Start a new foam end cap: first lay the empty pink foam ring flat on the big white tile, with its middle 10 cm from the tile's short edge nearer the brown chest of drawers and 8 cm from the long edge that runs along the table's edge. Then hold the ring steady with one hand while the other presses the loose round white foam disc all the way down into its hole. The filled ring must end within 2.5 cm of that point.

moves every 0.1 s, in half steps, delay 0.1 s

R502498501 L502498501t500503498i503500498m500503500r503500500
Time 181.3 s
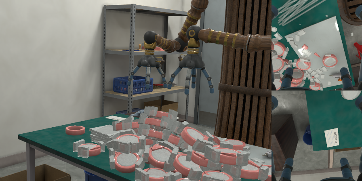C508 R518566768497600497400497499195t500390679i609500679m500609679r391500679e575506858 L573559693499600500528500596195t500610679i610500679m500390679r390500679e670495653

Lt500518490i512500494m500508502r508500502
Lt500520489i513500494m500515505r515500505
R504498500 L504500500t500520488i514500493m500515504r515500504
Lt500518487i512500493m500515504r515500504
Lt500513490i510500494m500515503r515500503
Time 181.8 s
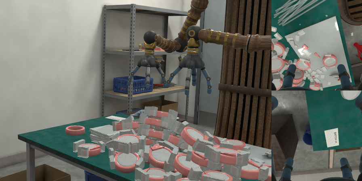C508 R518566768497600497400497499195t500390679i609500679m500609679r391500679e575507858 L573559693499600500528500596195t500631666i624500672m500405683r405500683e670495653

Li510500493m500515502r515500502
L502498501t500502498i510500493m500515502r515500502
Li509500493m500515501r515500501
Lm500515500r515500500
Lm500515500r515500500
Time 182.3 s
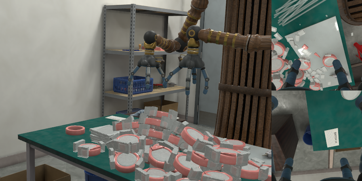C508 R518566768497600497400497499195t500390679i609500679m500609679r391500679e575507858 L573559693499600501528500596195t500642658i638500662m500426686r426500686e670495653

Lm500515499r515500499
Lm500515499r515500499
Lm500515498r515500498
Lm500515498r515500498
Lm500514497r514500497
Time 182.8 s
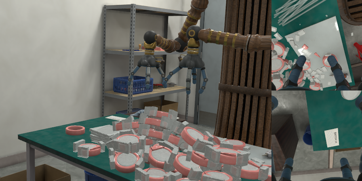C508 R518566768497600497400497499195t500390679i609500679m500609679r391500679e575507858 L573559693499600500528500596173t500642658i640500660m500449684r449500684e670495653

L506498500m500514497r514500497
Lm500514496r514500496
Lm500511497r511500497
hold
hold
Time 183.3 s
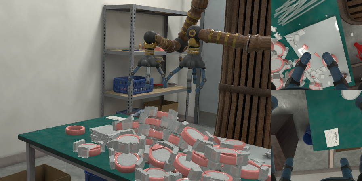C508 R518566768497600497400497499195t500390679i609500679m500609679r391500679e575507858 L573559693499600500528500596154t500642658i640500660m500468680r468500680e670495653

hold
Le506518519
Le511536538
L504498501e511540545
Le508536546
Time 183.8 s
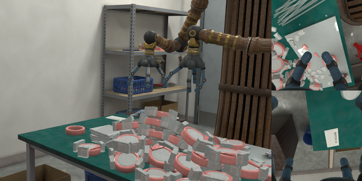C508 R518566768497600497400497499195t500390679i609500679m500609679r391500679e575507858 L573559693499600501528499596152t500642658i640500660m500470679r470500679e672499657

Le506534547
Le506532547
Le504530546
Le502528546
Le502526546
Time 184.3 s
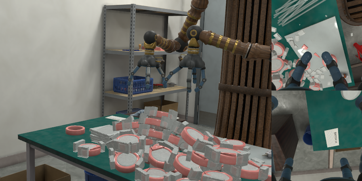C508 R518566768497600497400497499195t500390679i609500679m500609679r391500679e575507858 L573559693499600501528499596152t500642658i640500660m500470679r470500679e674510672

Le499524547
Le500522545
Le498518544
Le497516542
Le498516540
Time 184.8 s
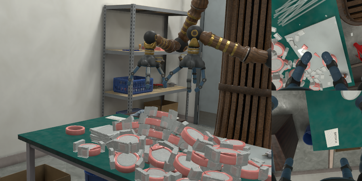C508 R518566768497600497400497499195t500390679i609500679m500609679r391500679e575507858 L573559693499600501528499596152t500642658i640500660m500470679r470500679e675515682

Le496514539
Le497512537
Le495510535
Le495508530
Le496506528
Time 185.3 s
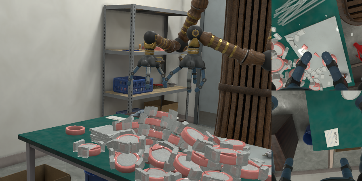C508 R518566768497600497400497499195t500390679i609500679m500609679r391500679e575507858 L573559694499600501529499596152t500642658i640500660m500470679r470500679e674519693

Le496506528
Le495506526
Le495506524
Le496504522
Le495502519
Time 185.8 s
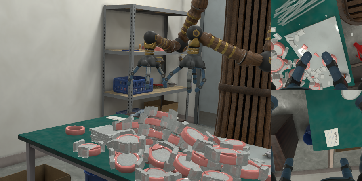C508 R518566768497600497400497499195t500390679i609500679m500609679r391500679e575507858 L573559694499600501529499596152t500642658i640500660m500470679r470500679e673521701

Le495502519
Le495504519
hold
Le496502516
hold
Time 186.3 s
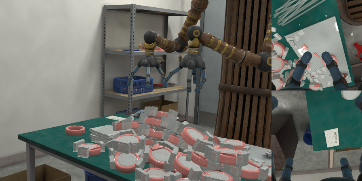C508 R518566768497600497400497499195t500390679i609500679m500609679r391500679e575507858 L573559693499600501528500596152t500642658i640500660m500470679r470500679e672522706

Le496500518
hold
Le496502516
Re511510489
Re528522476
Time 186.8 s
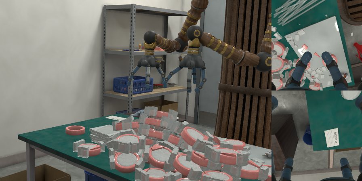C508 R518566768497600497400497499195t500390679i609500679m500609679r391500679e576507857 L573559694499600501529500596152t500642658i640500660m500470679r470500679e671522711

Re535528468
Re536528467
Re535526464
Re533524463
Re533522463
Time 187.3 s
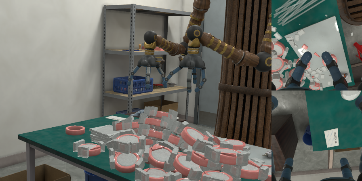C508 R518566768497600496400497499195t500390679i609500679m500609679r391500679e584513850 L573559693499600501528500596152t500642658i640500660m500470679r470500679e671522711

Re531522463
Re529520462
Re527518461
Re527516463
Re525516462
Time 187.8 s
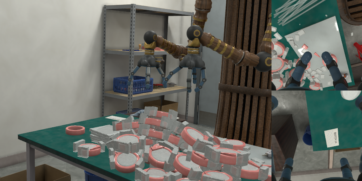C508 R518566768497600496400497499195t500390679i609500679m500609679r391500679e593518841 L573559694499600501528500596152t500642658i640500660m500470679r470500679e671522711

Re522514464
R502498501e520512465
Re520512465
Re519510467
Re516510468
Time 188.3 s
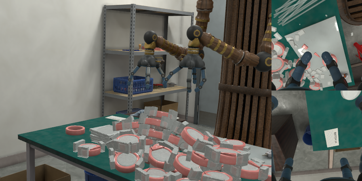C508 R518566768497600496400497499195t500390679i609500679m500609679r391500679e600521833 L573559694499600501528500596152t500642658i640500660m500470679r470500679e671522711

Re516508470
Re513508471
Re512506473
Re512506473
Re510506474
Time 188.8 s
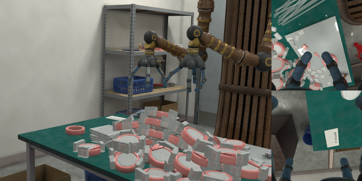C508 R518566768497600496400497499195t500390679i609500679m500609679r391500679e605524824 L573559694499600501528500596152t500642658i640500660m500470679r470500679e671522711

Re509504476
Re509504476
Re508504478
Re506504479
Re506502479
